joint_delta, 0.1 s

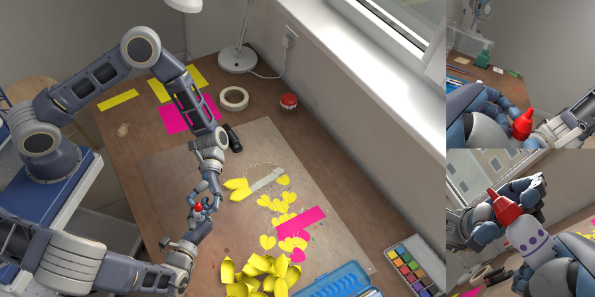R joints 9 68 22 99 -92 -71 99, 651 139 856, -54 84 -4, 84 54 8, 0, tips 11 47 94, 17 31 64, 5 29 63, -7 24 58. L joints 46 59 35 103 62 61 -70, 671 93 914, -36 -90 -26, -92 39 -8, 15, tips 14 -20 91, 14 -59 92, 5 -36 62, -8 -34 55. Torso joints 485. Camera 887 -334 1794, -19 58 -79, 95 31 0

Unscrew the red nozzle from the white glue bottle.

R485505484458435473556500t503517490i499498493m500499494r500501497 L465516483429424569550499t500500500i500499500m500500500r500500500
